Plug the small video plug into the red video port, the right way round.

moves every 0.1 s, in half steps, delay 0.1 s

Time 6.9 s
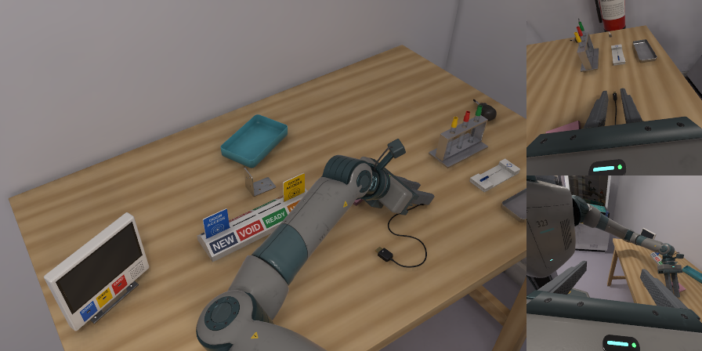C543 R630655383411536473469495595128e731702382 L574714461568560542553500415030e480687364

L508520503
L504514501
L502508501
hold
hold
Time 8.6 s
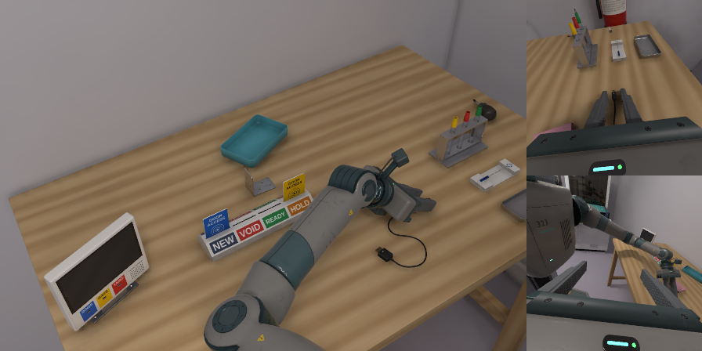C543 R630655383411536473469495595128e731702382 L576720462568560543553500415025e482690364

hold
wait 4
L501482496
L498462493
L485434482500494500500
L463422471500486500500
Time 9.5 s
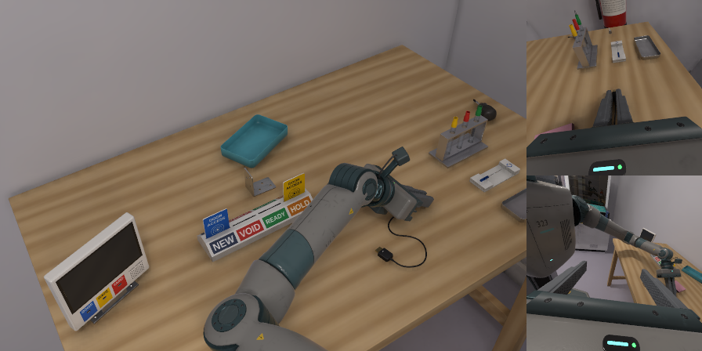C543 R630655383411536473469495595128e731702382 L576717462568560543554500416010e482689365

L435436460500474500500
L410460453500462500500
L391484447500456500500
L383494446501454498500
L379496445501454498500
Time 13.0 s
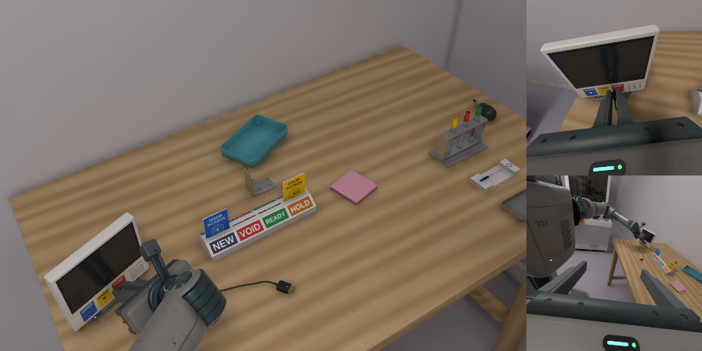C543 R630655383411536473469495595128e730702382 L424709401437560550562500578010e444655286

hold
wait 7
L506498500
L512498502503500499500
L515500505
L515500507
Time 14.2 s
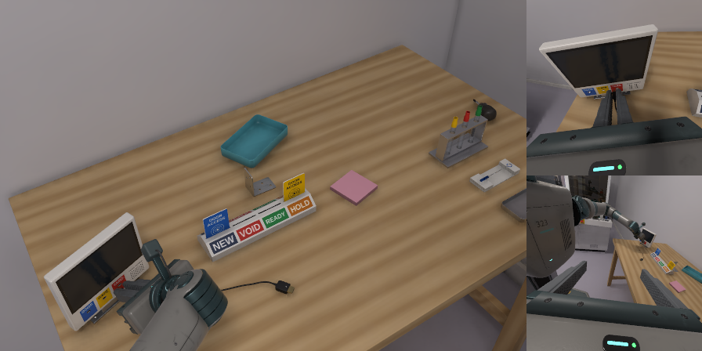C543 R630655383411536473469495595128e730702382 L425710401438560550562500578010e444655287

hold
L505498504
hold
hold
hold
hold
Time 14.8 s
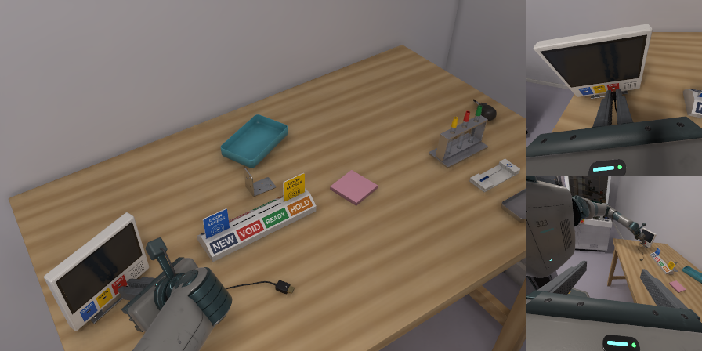C543 R630655383411536473469495595128e730702382 L426710403438560550562499578010e444657288

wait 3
L498498499499498502500
L496498501
L495498503
L497496503
L497496503
L497496503
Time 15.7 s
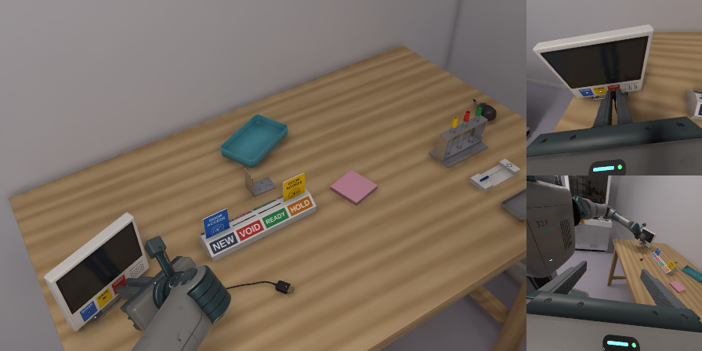C543 R630655383411536473469495595128e730702382 L425710403437560550562500579010e444658289

L495498503
L494496504
L492496506
L489496507
L490496505501500503500
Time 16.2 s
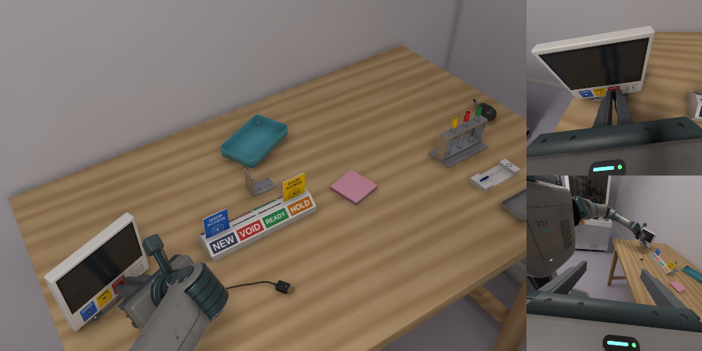C543 R630655383411536473469495595128e730702382 L424710404437560549562500579010e444659289

hold
hold
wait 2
L492494506
L489494509
L486494510503500503500
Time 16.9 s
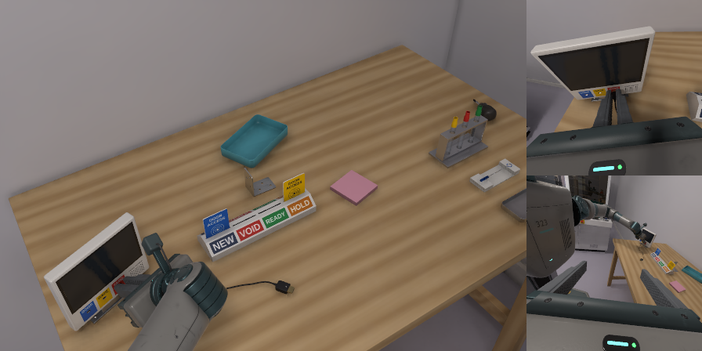C543 R630655383411536473469495595128e730702382 L424710404437560549562500579010e444659289

L484494511
hold
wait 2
L492496504
L498496499502500501500
L501496496
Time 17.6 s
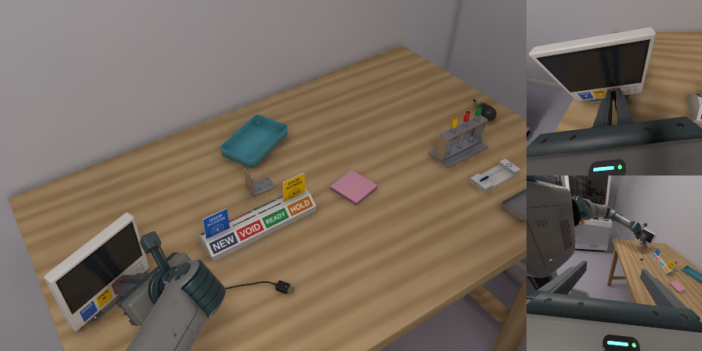C543 R630655383411536473469495595128e730702382 L423710405437560549562500579010e444659290

L504496495
hold
L504496495
hold
hold
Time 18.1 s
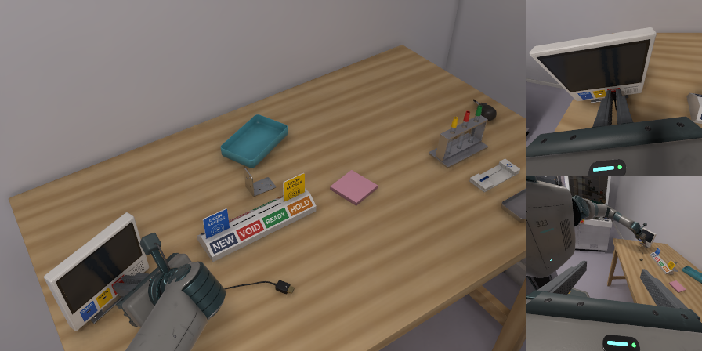C543 R630655383411536473469495595128e730702382 L423710405437560550562500578010e444659289

L504496495500498500530
hold
hold
hold
hold
hold
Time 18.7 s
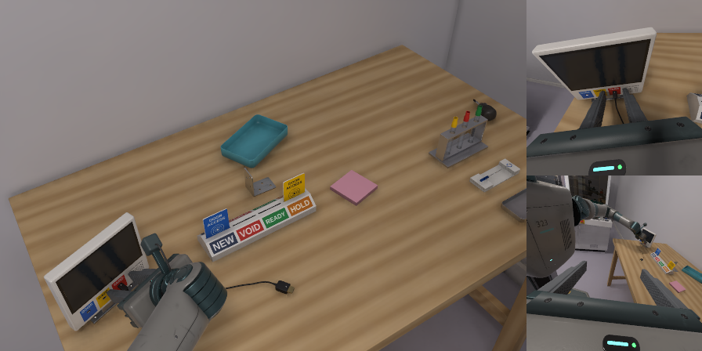C543 R630655383411536473469495595128e731702382 L423710404437560549561500579040e444659289

L515482488
L528462478
L545436464
L556424458
L551426460
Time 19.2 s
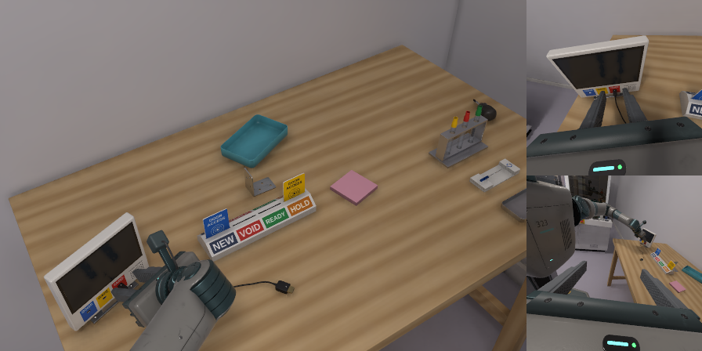C543 R630655383411536473469495595128e730702382 L428703400437560549561500579040e444656287

L540440467
L524462478
L512482489
hold
hold
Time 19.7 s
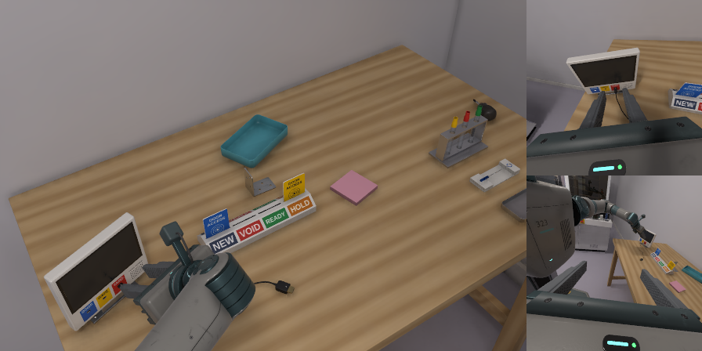C543 R630655383411536473469495595128e730702382 L435694395437560549561500579040e444650284

hold
hold
hold
hold
hold
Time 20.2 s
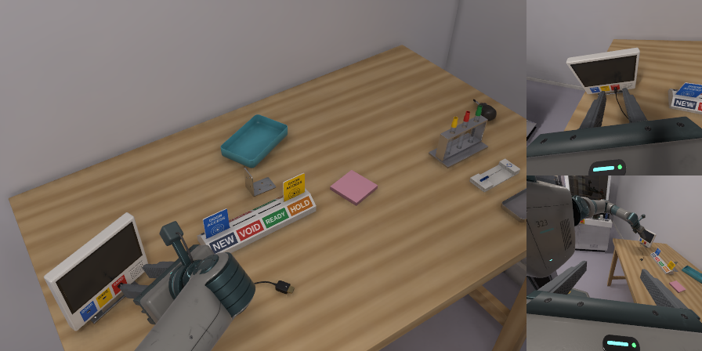C543 R630655383411536473469495595128e730702382 L435694395437560549561500579040e444650284

hold
hold
hold
hold
hold
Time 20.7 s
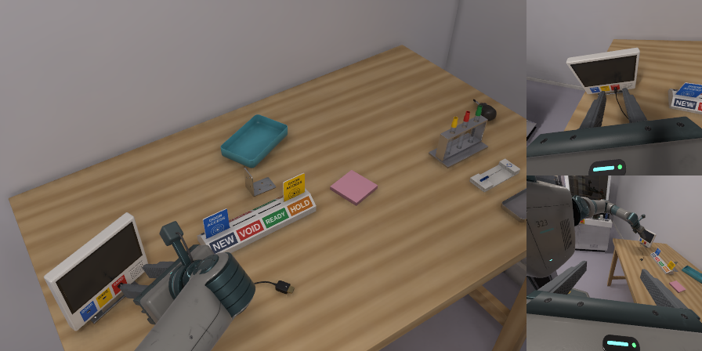C543 R630655383411536473469495595128e730702382 L435694395437560549561500579040e444650284

done
